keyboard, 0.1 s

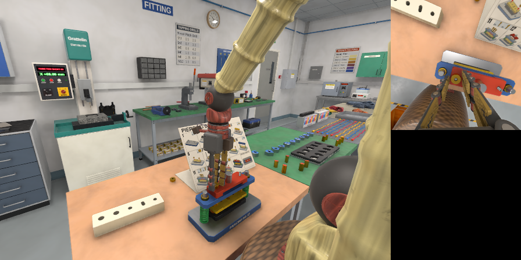R 70 336 507, 0 100 0, 57 0 82, 34. Base. Camera 496, 0 29 96, 100 -1 0

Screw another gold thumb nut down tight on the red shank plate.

> q12
